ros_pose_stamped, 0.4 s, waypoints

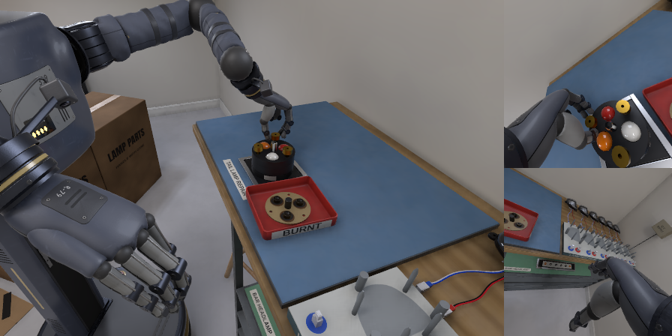R 430 -262 208, 0 0 -100, 100 0 0, 96, tips 15 -12 123, 21 106 124, 4 106 125, -13 107 122, -28 104 102. L 539 261 105, 0 -1 -100, -79 -62 1, 28, tips 15 -25 124, 24 -68 125, 6 -68 125, -10 -40 66, -22 -38 59. Base. Camera 595 -431 497, -14 79 -59, 98 18 1
right_pose: {position: {x: 0.4303, y: -0.2622, z: 0.2079}, orientation: {x: 0.707, y: 0.707, z: 0.000, w: 0.000}}
right_gripper: {position: 0.0960}
right_thumb: {thumb_x: 0.0150, thumb_y: -0.0120, thumb_z: 0.1231}
right_index: {index_x: 0.0211, index_y: 0.1057, index_z: 0.1242}
right_middle: {middle_x: 0.0040, middle_y: 0.1063, middle_z: 0.1253}
right_ring: {ring_x: -0.0125, ring_y: 0.1067, ring_z: 0.1216}
right_little: {little_x: -0.0281, little_y: 0.1044, little_z: 0.1022}
left_pose: {position: {x: 0.5388, y: 0.2610, z: 0.1054}, orientation: {x: 0.899, y: -0.437, z: 0.004, w: 0.005}}
left_gripper: {position: 0.0279}
left_thumb: {thumb_x: 0.0149, thumb_y: -0.0252, thumb_z: 0.1241}
left_index: {index_x: 0.0240, index_y: -0.0679, index_z: 0.1252}
left_middle: {middle_x: 0.0059, middle_y: -0.0682, middle_z: 0.1250}
left_ring: {ring_x: -0.0099, ring_y: -0.0400, ring_z: 0.0659}
left_little: {little_x: -0.0217, little_y: -0.0385, little_z: 0.0593}
base: {forward: 0.0000, left: 0.0000, turn_left: 0.000}

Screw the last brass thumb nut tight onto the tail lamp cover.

right_pose: {position: {x: 0.4304, y: -0.2619, z: 0.2078}, orientation: {x: 0.707, y: 0.707, z: 0.000, w: 0.000}}
left_pose: {position: {x: 0.5394, y: 0.2610, z: 0.1047}, orientation: {x: 1.000, y: -0.022, z: -0.001, w: 0.004}}
left_thumb: {thumb_x: 0.0148, thumb_y: -0.0253, thumb_z: 0.1241}
left_index: {index_x: 0.0237, index_y: -0.0679, index_z: 0.1250}
left_middle: {middle_x: 0.0064, middle_y: -0.0684, middle_z: 0.1253}
left_ring: {ring_x: -0.0100, ring_y: -0.0400, ring_z: 0.0660}
left_little: {little_x: -0.0214, little_y: -0.0385, little_z: 0.0593}
